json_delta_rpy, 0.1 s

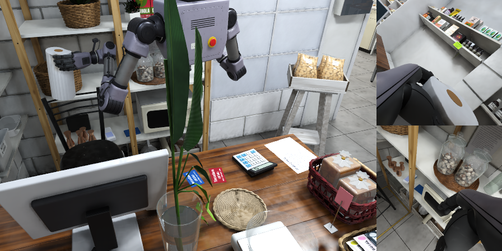R 320 -169 204, -28 18 -94, 96 2 -28, 96, tips 15 -12 123, 26 105 124, 5 106 125, -16 106 122, -40 102 103. L 376 512 396, 61 79 1, 79 -61 -10, 82, tips 15 8 124, 24 -89 126, 5 -90 125, -15 -90 121, -36 -85 109. Base. Camera -1064 725 838, 70 -47 -54, -56 -83 -1

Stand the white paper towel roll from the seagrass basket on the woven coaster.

{"left": {"grip": 0.70}, "base": {"forward": -14.7, "left": -14.4, "turn_left": 3.2}}
